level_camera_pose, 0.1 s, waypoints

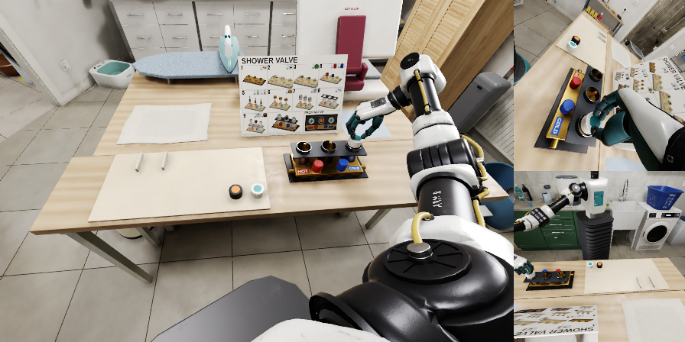R 355 495 565, 0 100 1, -99 -1 17, 16, tips 14 30 124, 23 62 124, 6 61 124, -10 40 64, -22 39 58. Base. Camera 630, 2 78 63, 100 -2 0
R589624391500600501401499517016t500500500i500500500m500500500r500500500l500500500 B500500500

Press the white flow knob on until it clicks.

R587621391500600500401500516046t501484500i500520501m500520501l500500502
